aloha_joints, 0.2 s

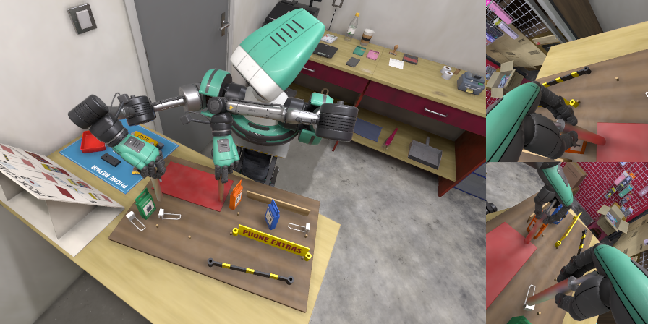R joints 99 45 -48 76 112 -109 -50, 516 -220 242, 1 0 -100, -7 100 0, 11, tips 15 33 124, 24 60 126, 6 57 125, -10 42 56, -22 42 51. L joints 139 8 -96 105 95 -101 122, 411 -55 176, 1 1 -100, -87 -50 -2, 9, tips 13 -33 124, 23 -53 124, 6 -61 125, -10 -43 56, -22 -42 51. Torso joints 186. Base. Camera 869 113 808, -64 -14 -75, -30 95 8
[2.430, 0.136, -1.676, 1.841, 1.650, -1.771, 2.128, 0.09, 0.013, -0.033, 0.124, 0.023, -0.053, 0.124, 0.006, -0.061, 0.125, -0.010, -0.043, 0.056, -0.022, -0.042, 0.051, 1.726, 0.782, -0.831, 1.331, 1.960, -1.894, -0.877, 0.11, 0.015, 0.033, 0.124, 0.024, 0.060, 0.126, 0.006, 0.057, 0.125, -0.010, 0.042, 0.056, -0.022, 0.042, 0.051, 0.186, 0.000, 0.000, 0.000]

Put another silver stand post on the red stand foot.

[2.432, 0.140, -1.675, 1.842, 1.650, -1.773, 2.126, 0.00, 0.013, -0.052, 0.117, 0.022, -0.049, 0.123, 0.005, -0.048, 0.119, -0.011, -0.042, 0.056, -0.021, -0.041, 0.051, 1.723, 0.859, -0.915, 1.399, 2.085, -1.920, -1.024, 0.00, 0.018, 0.054, 0.116, 0.021, 0.046, 0.121, 0.006, 0.049, 0.121, -0.011, 0.042, 0.056, -0.021, 0.042, 0.051, 0.185, 0.000, 0.000, 0.000]
